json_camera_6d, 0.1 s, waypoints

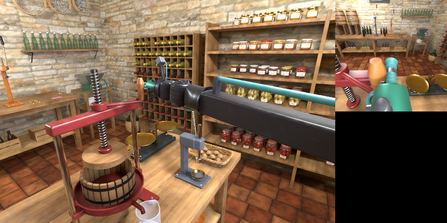R -106 -108 721, -77 -26 59, 63 -47 61, 40. Camera 1403, -2 -95 -32
{"arm": {"position": [-0.106, -0.108, 0.721], "rotation": [-0.123, -0.842, -0.525, 0.631, -0.475, 0.614], "gripper": 0.040}}

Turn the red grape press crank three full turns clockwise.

{"arm": {"position": [-0.098, -0.098, 0.687], "rotation": [-0.116, -0.836, -0.536, 0.592, -0.492, 0.639], "gripper": 0.040}}
